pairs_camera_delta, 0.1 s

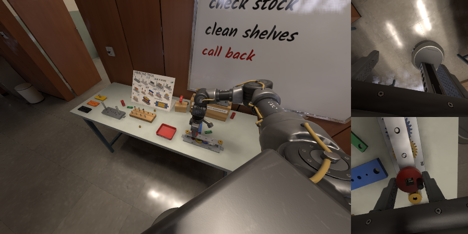R 134 105 806, 0 70 72, -38 66 -64, 47. L -574 127 256, 0 70 72, 88 -34 33, 110. Base. Head -28 46. Camera 746, 0 -70 -72

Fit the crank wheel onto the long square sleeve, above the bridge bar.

R: position x=-1 y=+3 z=+4 grip=-9 | L: position x=-2 y=+0 z=+1 rotation rx=+0.0 ry=+0.0 rz=+0.0 | base forward=+0 left=+0 turn_left=+0.0
